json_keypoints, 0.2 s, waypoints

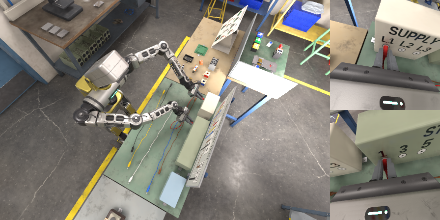R 623 156 64, 82 0 -57, 0 -100 0, 12. L 610 396 65, 83 2 -56, 2 -100 0, 12. Base. Camera 590 -338 1154, -16 40 -90, 89 46 5
{"right": {"points": [523.9, 156.3, 132.0, 622.8, 172.7, 64.0, 622.8, 140.2, 63.9]}, "left": {"points": [510.7, 394.4, 132.5, 610.0, 380.2, 64.7, 609.4, 412.6, 64.8]}, "base": [0.0, 0.0, 0.000]}

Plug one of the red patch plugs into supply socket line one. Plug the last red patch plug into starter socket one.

{"right": {"points": [531.5, 154.9, 131.2, 631.1, 165.8, 64.4, 631.2, 145.8, 64.3]}, "left": {"points": [522.5, 395.1, 131.5, 622.3, 387.4, 64.6, 621.9, 407.4, 64.7]}, "base": [0.2, 0.1, 0.000]}
